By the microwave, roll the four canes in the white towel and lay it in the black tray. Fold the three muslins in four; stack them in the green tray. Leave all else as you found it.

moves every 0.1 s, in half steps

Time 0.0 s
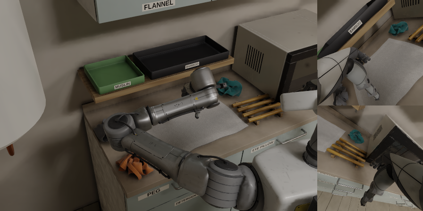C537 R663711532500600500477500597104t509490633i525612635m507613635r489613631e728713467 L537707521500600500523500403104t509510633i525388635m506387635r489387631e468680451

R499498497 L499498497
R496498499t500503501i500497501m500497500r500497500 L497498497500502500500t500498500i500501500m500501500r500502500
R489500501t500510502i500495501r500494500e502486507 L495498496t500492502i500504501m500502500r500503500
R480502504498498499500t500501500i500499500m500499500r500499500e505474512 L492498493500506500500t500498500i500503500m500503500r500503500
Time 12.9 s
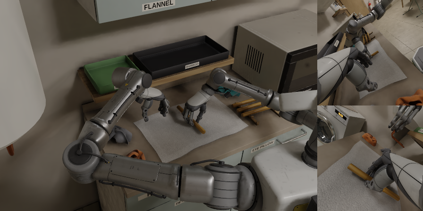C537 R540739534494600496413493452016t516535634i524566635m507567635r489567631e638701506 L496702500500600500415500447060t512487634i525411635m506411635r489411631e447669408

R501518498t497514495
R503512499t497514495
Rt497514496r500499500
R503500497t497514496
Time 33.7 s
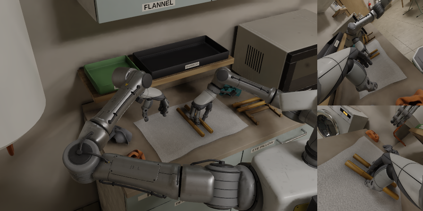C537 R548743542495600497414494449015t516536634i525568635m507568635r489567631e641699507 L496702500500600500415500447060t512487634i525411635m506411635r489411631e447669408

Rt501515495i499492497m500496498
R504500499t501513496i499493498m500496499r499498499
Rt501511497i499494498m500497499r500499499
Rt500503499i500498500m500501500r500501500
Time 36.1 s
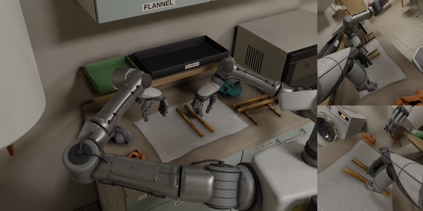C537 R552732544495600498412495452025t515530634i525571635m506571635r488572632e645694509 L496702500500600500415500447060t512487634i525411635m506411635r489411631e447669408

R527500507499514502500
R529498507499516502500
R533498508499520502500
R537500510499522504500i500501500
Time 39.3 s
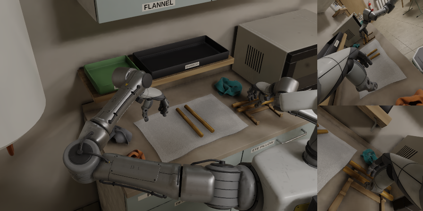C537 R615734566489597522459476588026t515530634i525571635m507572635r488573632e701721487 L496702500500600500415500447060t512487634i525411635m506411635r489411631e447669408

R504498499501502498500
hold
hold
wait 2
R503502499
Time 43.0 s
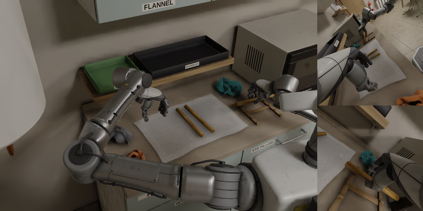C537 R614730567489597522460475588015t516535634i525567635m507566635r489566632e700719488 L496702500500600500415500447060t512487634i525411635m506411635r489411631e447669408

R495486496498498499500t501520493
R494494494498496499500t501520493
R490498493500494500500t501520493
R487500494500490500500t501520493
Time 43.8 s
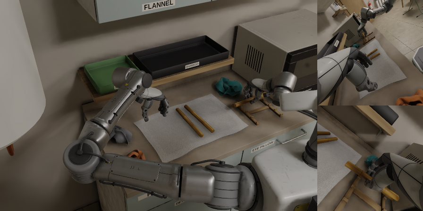C537 R608730564488597519447477582015t516535634i525567635m507566635r489566632e699716491 L496702500500600500415500447060t512487634i525411635m506411635r489411631e447669408

R472502489498474499500t501520493
R472502489498472499500t501520493
R468502488499470497500t501520493
R466502487499468497500t501520493
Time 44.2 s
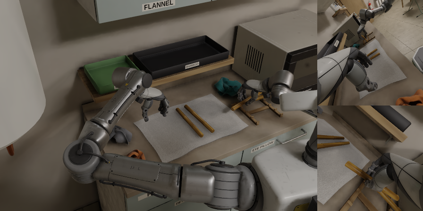C537 R601731562486598515432479570015t516535634i525567635m507566635r489566632e698713493 L496702500500600500415500447060t512487634i525411635m506411635r489411631e447669408

R464502486497466497500t501520493
R463502486496464499500t501520493
R463502486498464499500t501520493
R463504486499464497500t501520494
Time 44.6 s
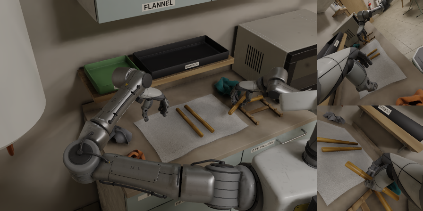C537 R593732559485598509416482551015t516535634i525567635m507566635r489566632e694709497 L496702500500600500415500447060t512487634i525411635m506411635r489411631e447669408

R461504485499464496500t501520494
R461504485497462495500t501520493
R461504485497462495500t501520493
R459502485499462497500t501520493
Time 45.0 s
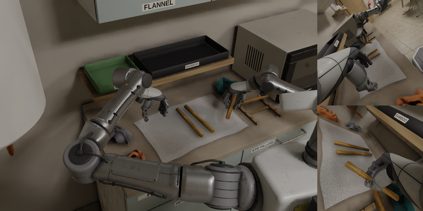C537 R584733556486599504405486526015t516535634i525567635m507566635r489566632e687705502 L496702500500600500415500447060t512487634i525411635m506411635r489411631e447669408

R461502485499462497500t501520493
R461504485499462496500t501520493
R463504486501464496500t501520493
R463502486501466496500t501520493
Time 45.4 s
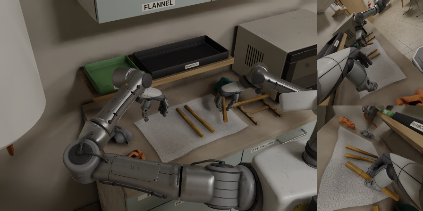C537 R576734553489599500401489499015t516535634i525567635m507566635r489566632e677702506 L496702500500600500415500447060t512487634i525411635m506411635r489411631e447669408

R464502486501466496500t501520493
R466502487501468496500t500520493
R468502488501470498500t500520493
R470502488501472498500t500520493m499494497
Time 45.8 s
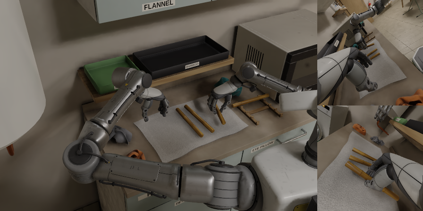C537 R568735551491600498403491476015t516535634i525567635m507566635r489566632e665699508 L496702500500600500415500447060t512487634i525411635m506411635r489411631e447669408

R472502489501474496500t500520493
R476500490501476496500t500520493
R478500489501478496500t500520493m500494498
R482500490501480498500t500520493
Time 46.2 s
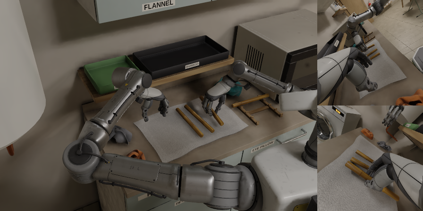C537 R563736549493600497408493461015t516535634i525567635m506566635r489565632e655697509 L496702500500600500415500447060t512487634i525411635m506411635r489411631e447669408

R485500493501484498500t500520493
R489500494503488499500t500520493
R493498496502492501500t500520493
R497498495500496500500t500520493
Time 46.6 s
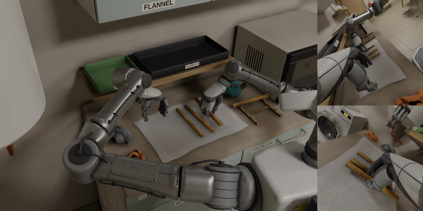C537 R560737548495600498413495451015t516535634i525567635m506566635r489565632e650695510 L496702500500600500415500447060t512487634i525411635m506411635r489411631e447669408

R499498496500498500500t500520493
Rt500520493
Rt500520493
Rt500520493
Rt500520493
R503502499t500520493
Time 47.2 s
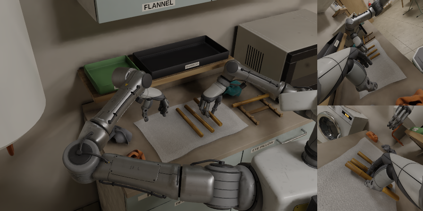C537 R559737548495600498414494450015t516535634i525567635m506566635r489565632e649695509 L496702500500600500415500447060t512487634i525411635m506411635r489411631e447669408

R503506497t500520493
R503512497t500520493
R503516497t500520493
R501518496t500520493
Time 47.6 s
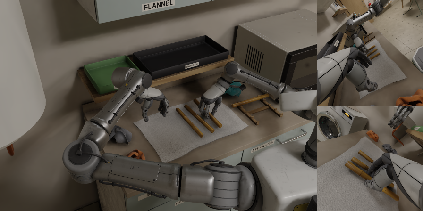C537 R559739548495600497414494450015t516535634i525567635m506566635r489565632e649697509 L496702500500600500415500447060t512487634i525411635m506411635r489411631e447669408

R501518496t500520493e492500499
R501514496t500520493e491498501
R503508497t500520493e491502501
Rt502522493i499489497r500496499
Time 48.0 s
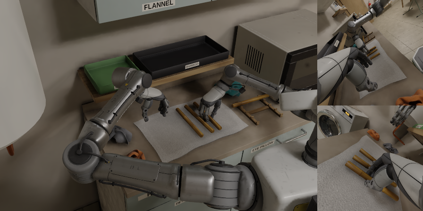C537 R559742547495600497414494450015t516535634i525567635m506566635r489565632e649697509 L496702500500600500415500447060t512487634i525411635m506411635r489411631e447669408

Rt502521493
R503502499501500498500t501516495i499492498m500495499r500498499
R504502499t500506498i499497499m500499499r500501499
Rt499496500i500504500m500504500r500505499
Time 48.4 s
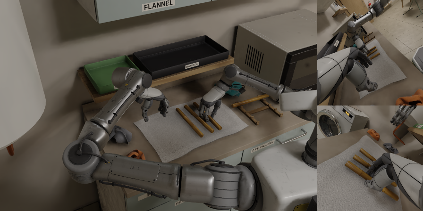C537 R559742547495600498414495450016t516535634i525567635m507567635r489566632e649697509 L496702500500600500415500447060t512487634i525411635m506411635r489411631e447669408

Rt499495500i500504500m500505500r500506500
R505502497t499494500i500504500m500505500r500505500
Rt499495500i500502500r500502500
Rt499495500m500503501
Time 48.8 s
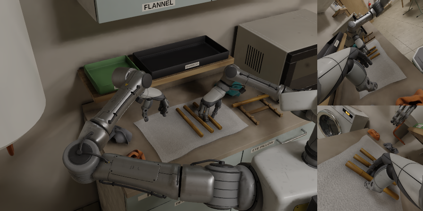C537 R559743547495600498414495450024t515532634i525571635m507571635r489572631e649698509 L496702500500600500415500447060t512487634i525411635m506411635r489411631e447669408

hold
Rt499496501m500502501
Rt500501500i500498500m500501500r500497500
Rt500507499i500496499m500498499r500495500
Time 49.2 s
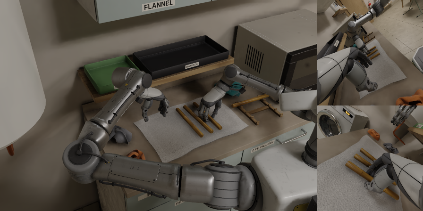C537 R559743547495600498414495450025t515530634i525571635m507572635r489572631e649698509 L496702500500600500415500447060t512487634i525411635m506411635r489411631e447669408

Rt501512497i499493498m500496499
Rt501511497r500497500
R503496499t500503500i500499500m500499500r500498500
R503484499t499498501i500500501r500499500
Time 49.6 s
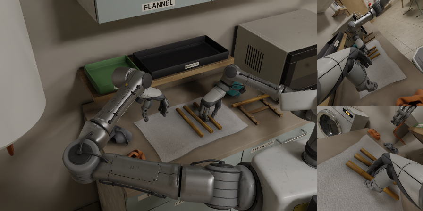C537 R560743547496600498414495450017t516535633i524569635m506569635r489568631e649697509 L496702500500600500415500447060t512487634i525411635m506411635r489411631e447669408

R504472499
R506458500
R506452500
R506458500t499497501i501502500m500502501r500505500
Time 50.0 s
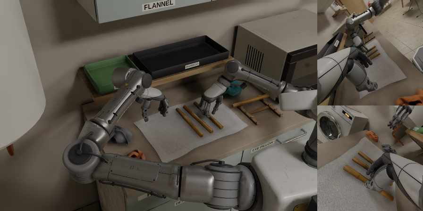C537 R560736548496600498414495450020t516533634i524569636m507569635r489567631e650694510 L496702500500600500415500447060t512487634i525411635m506411635r489411631e447669408

R508470501
R512484502r500504500
R513494504499504502500t500499500i500501500
R517498505499508502500
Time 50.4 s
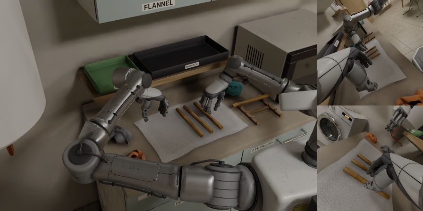C537 R562732549495600498413495450024t515531635i525571636m507571636r489572631e651693510 L496702500500600500415500447060t512487634i525411635m506411635r489411631e447669408

R519498506499512502500
R521498507499514502500
R524500510499518502500
R528500511499522502500
